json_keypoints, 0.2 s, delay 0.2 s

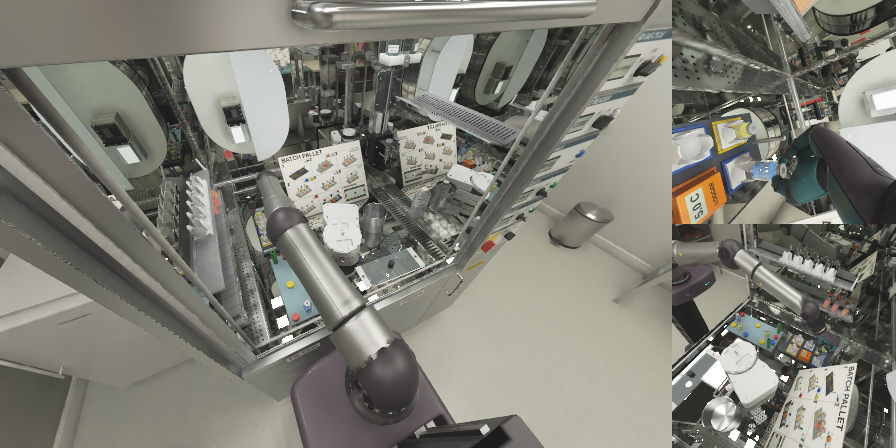R 872 54 118, 22 -37 -90, 86 50 1, 7, tips 15 32 124, 16 62 125, 6 45 62, -10 42 56, -22 42 51. Base. Camera 18 121 784, 63 -29 -72, -42 -91 0
{"arm": {"points": [845.4, 98.8, 225.7, 860.7, 47.5, 117.5, 883.9, 61.0, 117.7], "thumb": [15.3, 31.7, 124.4], "index": [15.9, 61.8, 125.4], "middle": [6.3, 45.2, 62.3], "ring": [-9.9, 42.4, 55.9], "little": [-21.8, 41.8, 51.1]}, "base": [0.0, 0.0, 0.000]}

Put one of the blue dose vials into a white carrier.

{"arm": {"points": [844.0, 98.6, 215.4, 862.7, 50.2, 106.8, 880.0, 60.2, 107.1], "thumb": [16.8, 43.4, 121.3], "index": [17.3, 50.9, 122.2], "middle": [6.3, 45.3, 62.3], "ring": [-10.0, 42.6, 55.6], "little": [-21.5, 41.8, 51.0]}, "base": [-0.1, -0.2, 0.000]}
